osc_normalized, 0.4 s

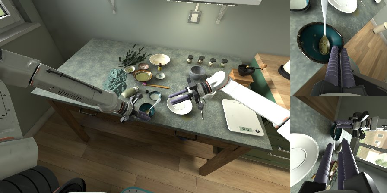R 592 -1 106, -32 83 -45, -83 -3 55, 30. L 503 110 25, 27 -68 -68, -45 -72 53, 10. Camera 132 21 646, 63 17 -76, 26 -96 0

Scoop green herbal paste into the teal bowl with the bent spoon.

[-0.009, 0.008, -0.007, 0.073, -0.233, 0.090, 0.48, -0.001, 0.030, 0.085, 0.002, -0.004, -0.168, 0.99]
